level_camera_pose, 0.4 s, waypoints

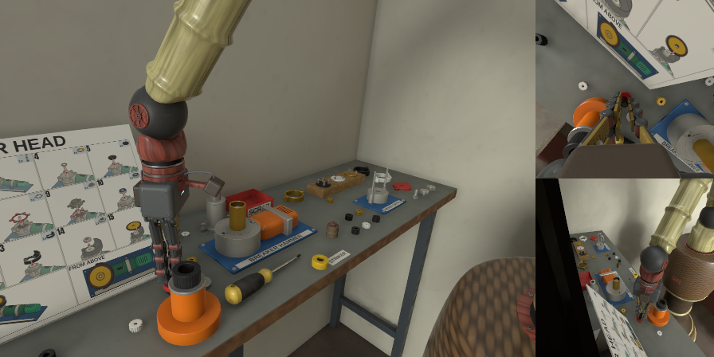R -155 366 489, 0 100 0, 5 0 100, 11. Camera 411, 1 36 93, 100 -3 0
R461592372500600500505500600011

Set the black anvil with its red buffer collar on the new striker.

R462574374500600500501500600000
